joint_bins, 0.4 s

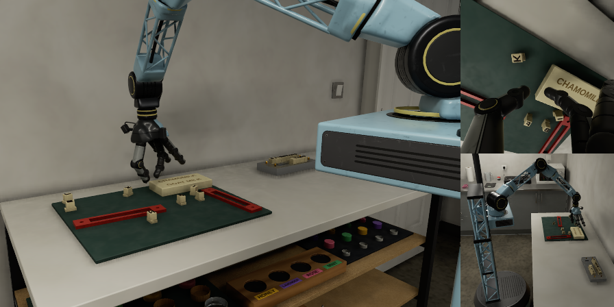R joints -28 60 -33 85 36 46 60, 822 75 80, 1 -6 -100, 21 -97 6, 27, tips 0 -26 175, 30 123 159, 0 24 178, -30 125 157. Torso joints 666. Base. Camera -106 765 395, 64 -74 -21, -75 -66 2

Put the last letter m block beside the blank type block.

103 150 114 89 139 156 202 46 128 128 128 128 128 128 128 128 128 128 128 128 128 128 128 128
